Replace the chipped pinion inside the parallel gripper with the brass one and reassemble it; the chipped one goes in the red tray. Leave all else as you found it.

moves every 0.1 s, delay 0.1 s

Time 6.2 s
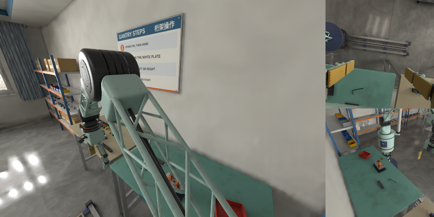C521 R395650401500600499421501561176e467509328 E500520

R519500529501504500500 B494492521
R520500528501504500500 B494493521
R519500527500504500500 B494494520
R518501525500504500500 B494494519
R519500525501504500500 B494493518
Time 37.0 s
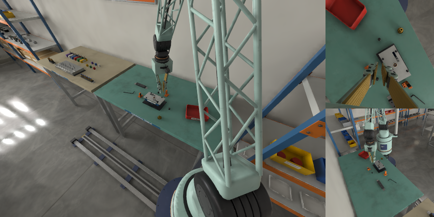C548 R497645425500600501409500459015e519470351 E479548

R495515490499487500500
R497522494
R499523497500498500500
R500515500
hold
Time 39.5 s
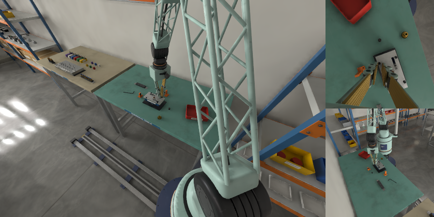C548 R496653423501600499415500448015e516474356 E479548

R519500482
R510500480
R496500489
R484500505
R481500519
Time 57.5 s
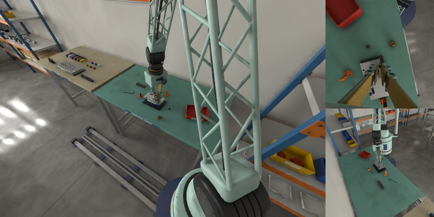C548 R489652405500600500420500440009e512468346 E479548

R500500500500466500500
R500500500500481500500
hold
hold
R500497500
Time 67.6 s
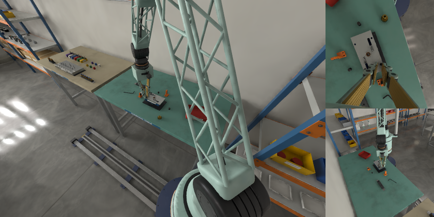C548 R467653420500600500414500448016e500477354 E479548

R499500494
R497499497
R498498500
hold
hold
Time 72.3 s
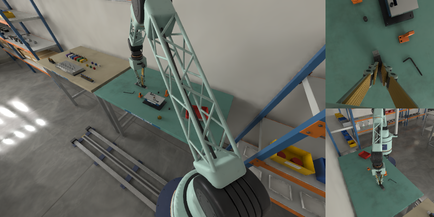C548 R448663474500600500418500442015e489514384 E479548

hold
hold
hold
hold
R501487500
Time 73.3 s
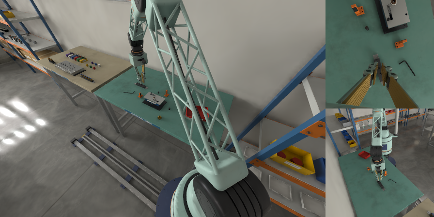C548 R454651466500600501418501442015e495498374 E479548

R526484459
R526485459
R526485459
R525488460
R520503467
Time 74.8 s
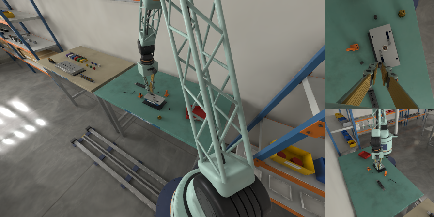C548 R473653436500600500419500442015e504482361 E479548

R513500496
R516501487
R507501483
R493501487
R483501500
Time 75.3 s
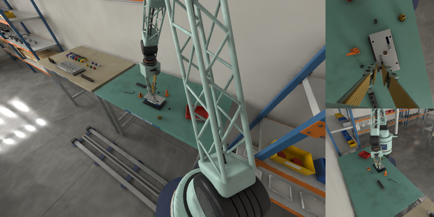C548 R476653431499600500419499442015e505479359 E479548

R482500513
R491501517
R504501511
R515501498
R518500487
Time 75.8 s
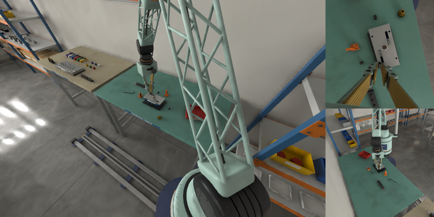C548 R473653436501600500419501442015e503482361 E479548

R509500484
R497501490
R485500503
R482500514
R491502516
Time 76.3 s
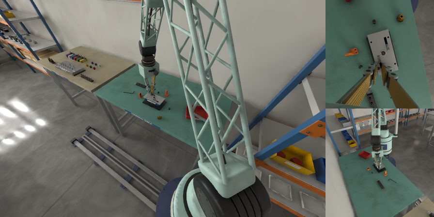C548 R473653433500600501419501442016e503481360 E479548

R503501510
R515502498
R519501487
R510500483
R497500490
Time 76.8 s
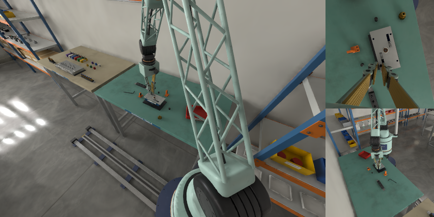C548 R476653433500600500419500442017e506481361 E479548

R485500503
R481500514
R491501516
R503500510
R515500497
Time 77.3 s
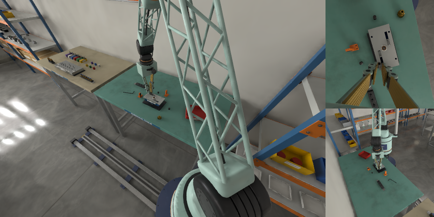C548 R472653436501600500419501442015e503483362 E479548

R519500486
R510500484
R497500490
R485500503
R481500514
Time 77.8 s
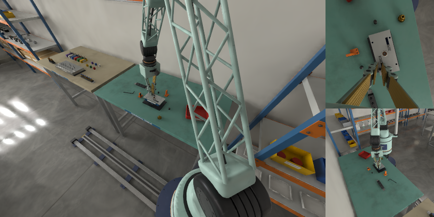C548 R475653431500600500419500442015e504480359 E479548

R491501516
R504500510
R515500497
R518500486
R510500484
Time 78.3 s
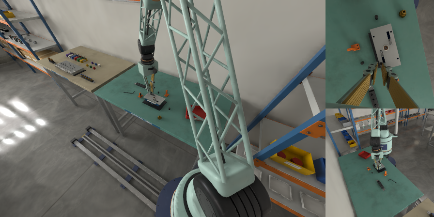C549 R474653435500600499419500442016e504482361 E479548

R497500490
R485500502
R481500514
R491500516
R504500510
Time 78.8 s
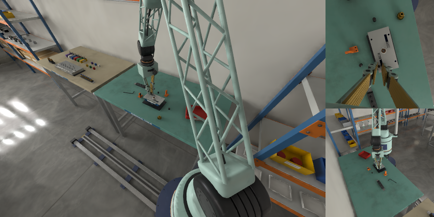C548 R472653435501600500419501442016e503482361 E479548

R515500497
R518500486
R510500483
R497500490
R485500503
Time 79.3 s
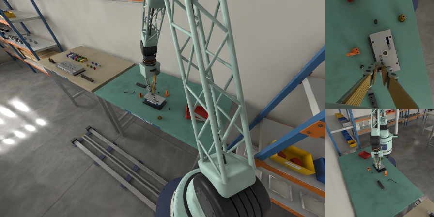C548 R477653431499600500419500442015e505479359 E479548

R481500514
R492501516
R504501510
R512500500
R512500493
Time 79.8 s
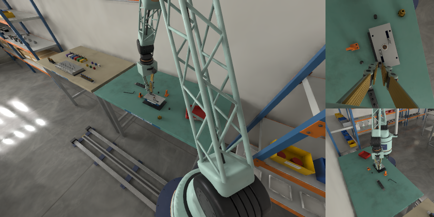C548 R473653436501600500419500442015e503483362 E479548

R506500491
R499500494
R497499497
R499498499
R500498500
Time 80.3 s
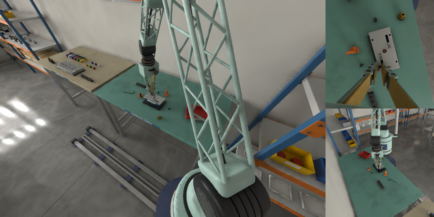C548 R475653433500600500419500442015e505481360 E479548

hold
R500500501500500500493
hold
R500500500
hold
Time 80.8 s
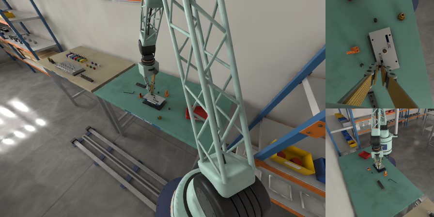C548 R475653433500600500419500442009e505480360 E479548

R500500500500491500500
R500500500500475500497
R500500500500465500500
R500500500500474500500
R500500500500489500500
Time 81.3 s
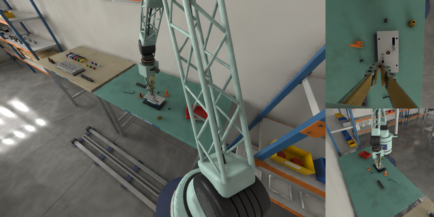C548 R475653433500600500441500420009e505480360 E479548

hold
hold
R500497500
R500495500
R500495500
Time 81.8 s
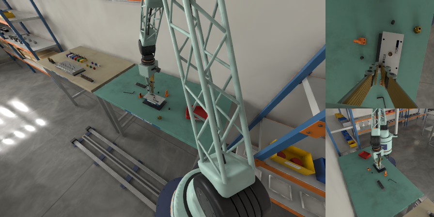C548 R475652433500600500449500414008e505480359 E479548

hold
hold
hold
R500485500
R499471502
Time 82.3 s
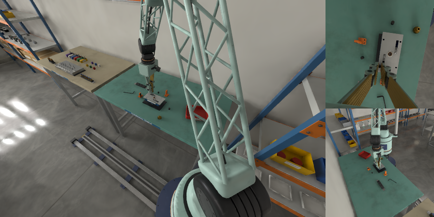C548 R475651433500600500449500414008e505480359 E479548

R492466510500503500500
R482476522499506500500
R474490533499508500500
R470501538500509500500
R468509541500510500500
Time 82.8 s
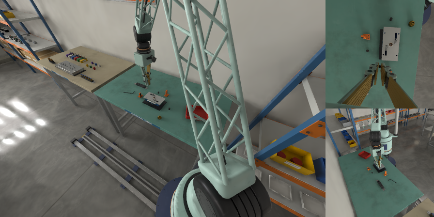C548 R467638443500600500441500419008e504479358 E479548

R467509541501510500500
R468509542501510500500
R468508541502510501500
R468509542502510501500
R468509540502509501500
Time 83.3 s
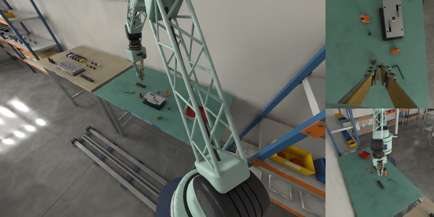C548 R448642467501600498426500433008e491501375 E479548

R469515539502509501500
R472521535502509501500
R482534523502506501500
R492543510
R498540502503500502500
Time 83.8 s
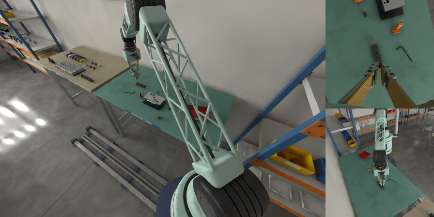C548 R437656481502600498418500443008e483522386 E479548

R499530500
R500515500
hold
hold
R500501499
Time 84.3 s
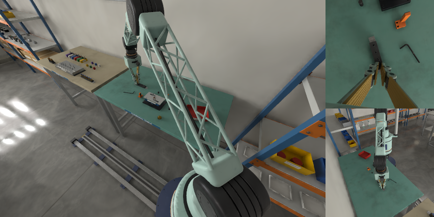C548 R436663481500600500418500442009e483524387 E479548

R500501500500500500506
R500501500
hold
hold
hold
hold
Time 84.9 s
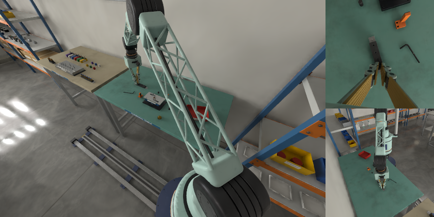C548 R436663481500600500418500442009e483524387 E479548

hold
hold
hold
hold
hold
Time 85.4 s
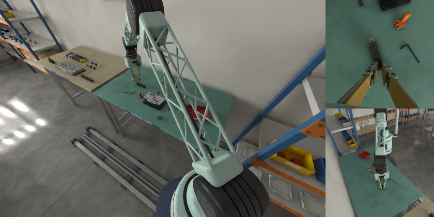C548 R436663481500600500418500442015e483524387 E479548

R502486497500500500540
R506472492500499500540
R516468478500496500540
R525480465500493500540
R530487458500492500540
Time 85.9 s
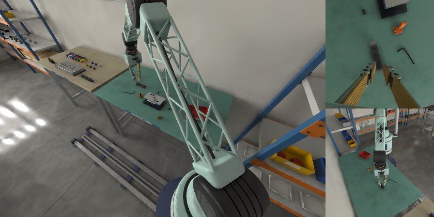C548 R440655477500600500420500440036e486515383 E479548

R531488457499492500540
R531490457498491499529
R531490457498491499500
R531489456498492499500
R531489456498492498500
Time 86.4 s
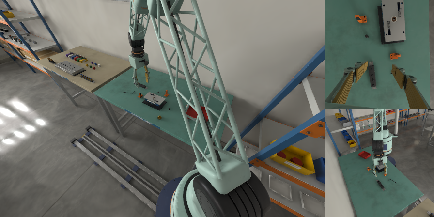C548 R458648452499600502431501427094e498487365 E479548

R531490456497491498500
R531490456497491499500
R532490457497492499500
R530492457498492499500
R525507464498493498500
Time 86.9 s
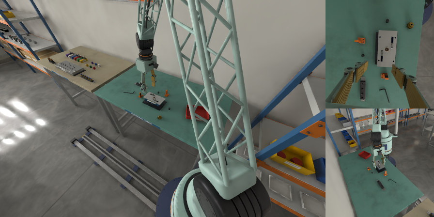C548 R475643429499600502444501417094e508472350 E479548

R520522473498495498500
R511531487
R504528495498499499500
R500518500
hold
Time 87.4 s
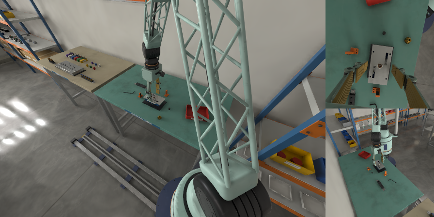C548 R482653419500600501449501414094e508474353 E479548

R500499500
hold
R500501500500500500479
hold
hold
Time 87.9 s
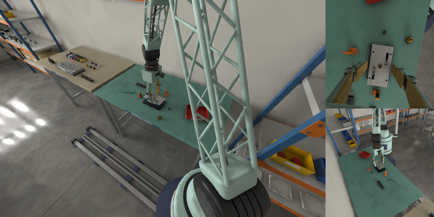C548 R482654419500600500449500414093e508475354 E479548

hold
hold
hold
hold
R500500500500500500492
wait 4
R500483500
R500466500
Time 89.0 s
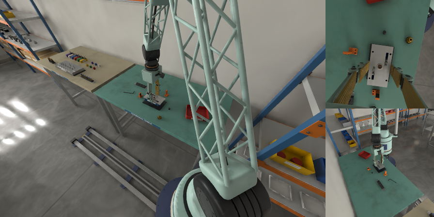C549 R482653419500600500449500414079e509474352 E479548

R500451500
R502452505
R512469519
R522494535
R526514545
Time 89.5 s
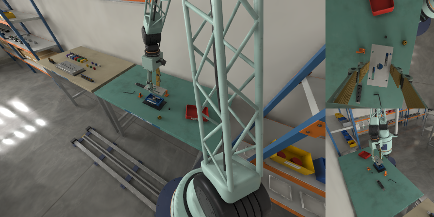C548 R485634425500600501449501414079e513466344 E479548

R527519546
R528521544
R528521544
R527520544
R527521544
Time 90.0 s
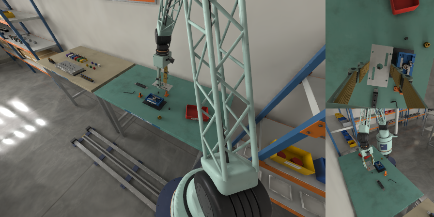C548 R500645451499600498449498414079e521482366 E479548

R528521544
R527522544
R524528538
R518534530
R511533517
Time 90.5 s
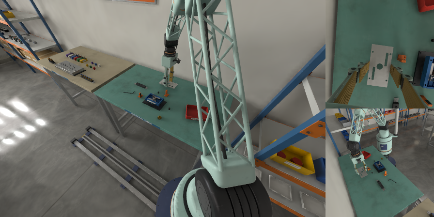C548 R512657470499600498449498414079e526495381 E479548

R504526506
R500515500
R499506500501500499514
hold
hold
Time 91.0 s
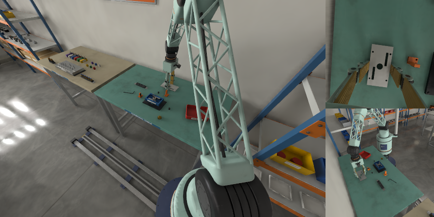C548 R514667473500600500449500414079e527502387 E479548

hold
hold
hold
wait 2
R497487495500502500460
R494475490500505500460
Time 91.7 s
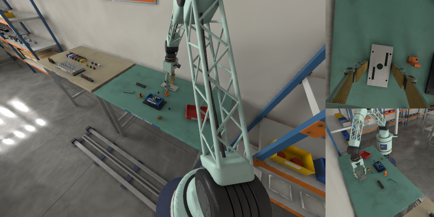C548 R514666473500600500449500414093e526501386 E479548

R489472482500510500460
R485481476500515500500
R483484471499518500500
R482483470499519500460
R481485469498519501460
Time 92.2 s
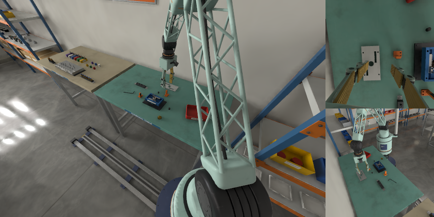C548 R507654461500600501429501429073e523488374 E479548

R481485468498519501467
R481484469499518500500
R481484470499518500500
R481484470498518500500
R481484470498519501500
